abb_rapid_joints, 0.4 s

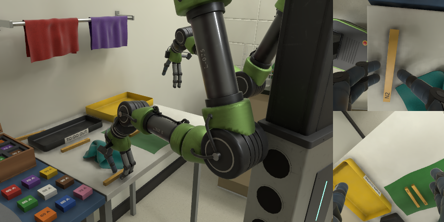R joints -5 16 104 -9 -72 -163, 642 -184 202, 16 6 -98, -97 20 -15, 126, tips 0 -75 146, 12 74 147, -12 74 147. L joints 5 -30 120 -11 -51 -163, 336 257 21, 0 0 -100, 95 31 0, 26, tips 0 22 145, 12 -21 147, -12 -20 147. Torso joints 732. Base. Camera -380 614 549, 74 -56 -37, -60 -80 2
T_ROB_R: MoveAbsJ [-4.8,16.2,103.6,-8.9,-71.7,-162.9], vmax, fine, tool0;
T_ROB_R: g_MoveTo 126.1;
T_ROB_R: Set_thumb [0.0,-74.9,145.6];
T_ROB_R: Set_index [11.5,73.7,146.7];
T_ROB_R: Set_middle [-11.5,73.7,146.7];
T_ROB_L: MoveAbsJ [4.6,-30.0,120.3,-10.8,-51.5,-163.0], vmax, fine, tool0;
T_ROB_L: g_MoveTo 25.8;
T_ROB_L: Set_thumb [0.0,22.2,145.4];
T_ROB_L: Set_index [11.5,-21.0,146.8];
T_ROB_L: Set_middle [-11.5,-20.4,146.7];
Set_torso [732.0];
Set_base [0.0,0.0,0.0];

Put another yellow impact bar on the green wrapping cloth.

T_ROB_R: Set_thumb [0.0,-74.8,145.6];
T_ROB_R: Set_index [11.5,73.6,146.8];
T_ROB_R: Set_middle [-11.5,73.6,146.8];
T_ROB_L: g_MoveTo 12.0;
T_ROB_L: Set_thumb [0.0,14.5,145.4];
T_ROB_L: Set_index [11.5,-12.1,146.9];
T_ROB_L: Set_middle [-11.5,-13.0,146.7];
